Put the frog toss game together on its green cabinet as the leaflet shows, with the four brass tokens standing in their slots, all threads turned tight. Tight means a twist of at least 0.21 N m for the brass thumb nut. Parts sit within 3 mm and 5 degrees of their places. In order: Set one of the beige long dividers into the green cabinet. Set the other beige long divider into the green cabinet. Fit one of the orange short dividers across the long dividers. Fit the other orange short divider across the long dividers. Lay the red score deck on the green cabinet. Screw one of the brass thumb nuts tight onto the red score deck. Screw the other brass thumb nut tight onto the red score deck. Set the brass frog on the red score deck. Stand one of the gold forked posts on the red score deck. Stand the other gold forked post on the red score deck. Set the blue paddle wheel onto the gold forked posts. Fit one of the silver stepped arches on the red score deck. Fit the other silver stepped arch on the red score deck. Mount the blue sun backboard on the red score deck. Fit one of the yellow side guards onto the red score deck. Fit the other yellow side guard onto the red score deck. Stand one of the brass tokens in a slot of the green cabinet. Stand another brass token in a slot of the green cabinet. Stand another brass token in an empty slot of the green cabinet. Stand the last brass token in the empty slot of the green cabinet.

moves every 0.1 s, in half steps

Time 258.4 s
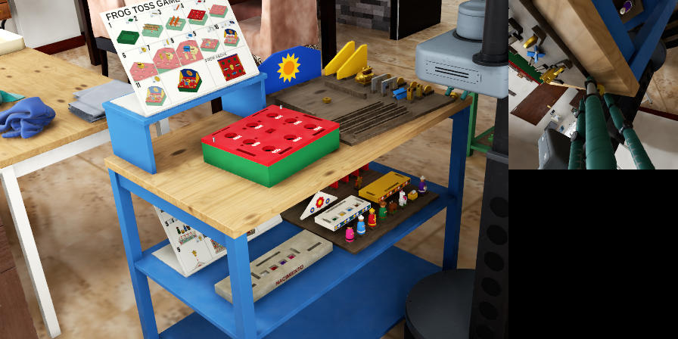C528 R644697738446559440539581545048e676605750

R499500502500500500460
R499500502500500500460
R500500500500500500460
R500500500500500500460
hold
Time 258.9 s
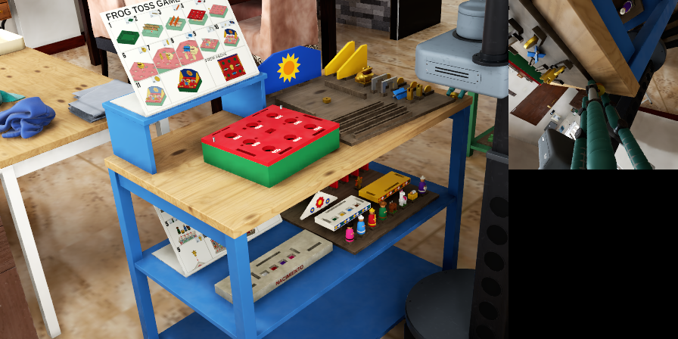C528 R644697738446559440539581545031e676605750

hold
hold
hold
hold
hold
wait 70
